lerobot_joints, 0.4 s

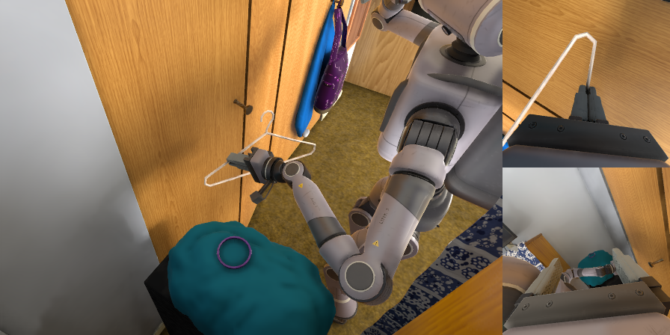R joints 82 31 -30 135 -95 57 54, 271 -1 1371, 20 98 -7, 91 -21 -35, 94. L joints -10 62 -14 128 -6 -41 -13, 471 329 971, 94 -5 -34, 34 18 92, 6. Torso joints 422. Camera 125 854 1642, 32 -59 -74, -85 -53 5
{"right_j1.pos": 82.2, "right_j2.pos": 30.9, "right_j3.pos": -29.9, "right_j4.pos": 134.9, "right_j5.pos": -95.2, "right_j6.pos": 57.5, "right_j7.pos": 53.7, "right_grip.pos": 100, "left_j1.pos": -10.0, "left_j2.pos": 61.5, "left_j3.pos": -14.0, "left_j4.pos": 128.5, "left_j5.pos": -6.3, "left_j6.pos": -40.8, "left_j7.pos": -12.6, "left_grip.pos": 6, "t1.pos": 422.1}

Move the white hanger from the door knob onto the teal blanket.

{"right_j1.pos": 82.3, "right_j2.pos": 30.8, "right_j3.pos": -29.9, "right_j4.pos": 134.9, "right_j5.pos": -95.2, "right_j6.pos": 57.5, "right_j7.pos": 53.7, "right_grip.pos": 100, "left_j1.pos": 14.9, "left_j2.pos": 81.0, "left_j3.pos": -27.6, "left_j4.pos": 118.2, "left_j5.pos": 37.8, "left_j6.pos": -35.9, "left_j7.pos": -39.9, "left_grip.pos": 0, "t1.pos": 422.0}
